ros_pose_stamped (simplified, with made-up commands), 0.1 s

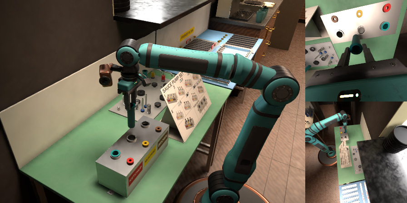R 476 178 1088, 0 -1 -100, -7 100 -1, 37. Base. Camera -27 892 1666, 41 -73 -54, -86 -51 3
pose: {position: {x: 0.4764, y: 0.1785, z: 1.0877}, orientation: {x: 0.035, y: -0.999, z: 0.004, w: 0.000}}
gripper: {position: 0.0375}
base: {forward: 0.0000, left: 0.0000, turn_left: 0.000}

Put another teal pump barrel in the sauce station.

pose: {position: {x: 0.4567, y: 0.2055, z: 1.0729}, orientation: {x: 0.010, y: -1.000, z: 0.000, w: 0.001}}
gripper: {position: 0.0000}
base: {forward: 0.0000, left: 0.0002, turn_left: 0.000}
